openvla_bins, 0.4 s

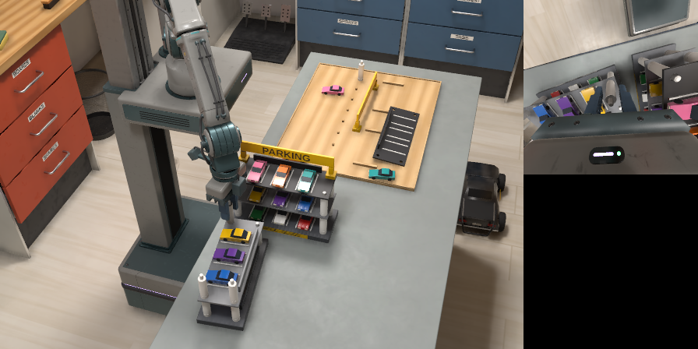R -78 86 1534, 4 73 68, 47 -61 63, 30. Base. Camera 2041, -4 -74 -67

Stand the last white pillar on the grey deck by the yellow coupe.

129 92 102 128 128 128 69 128 128 128
